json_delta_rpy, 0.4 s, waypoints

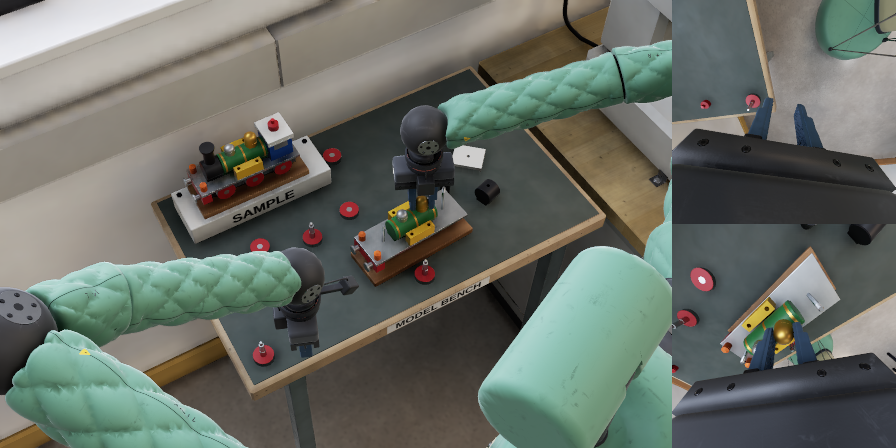R 644 -370 131, -1 0 -100, -63 -78 1, 26. L 555 11 172, 1 0 -100, -82 58 -1, 31. Base. Camera -73 438 1552, 45 -37 -81, -67 -74 -4

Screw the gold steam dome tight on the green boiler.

{"right": {"position": {"x": 2.8, "y": 0.6, "z": -0.9}, "rotation": {"roll": -0.2, "pitch": -0.7, "yaw": -45.6}, "grip": 0.14}, "left": {"position": {"x": 0.3, "y": 0.1, "z": 0.0}}, "base": {"forward": 0.0, "left": -0.1, "turn_left": 0.0}}
